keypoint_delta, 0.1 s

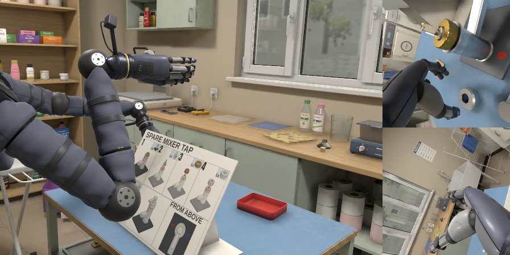R -50 24 991, 38 -10 92, 92 17 -36, 96, tips 15 -12 123, 21 106 124, 4 106 125, -13 107 122, -28 104 102. L -120 432 1383, 36 92 15, -29 -4 95, 73, tips 15 -3 125, 24 -91 126, 6 -91 126, -10 -40 66, -21 -39 59. Base. Camera 527, 1 21 98, 100 -3 0

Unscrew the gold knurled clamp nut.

R500500500 L503466488499506486471509489t500500500i500500500m500500500r500500500l500500500 B500500500
